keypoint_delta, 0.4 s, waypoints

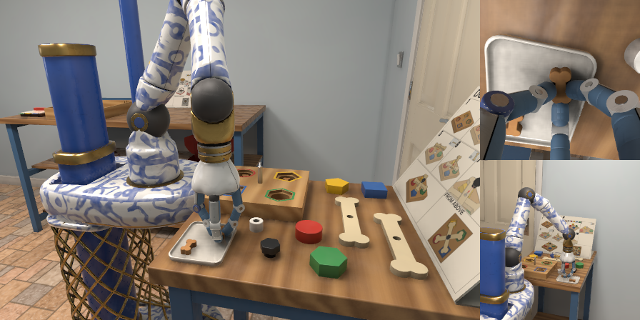R -49 316 527, 0 100 1, 85 0 -53, 12, tips 0 -13 147, 13 7 147, -12 7 147. Base. Camera 336, -1 31 95, 100 2 0

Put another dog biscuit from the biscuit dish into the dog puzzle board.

R507479506509500493490500506t500503498i494497497m506496496 B500500500
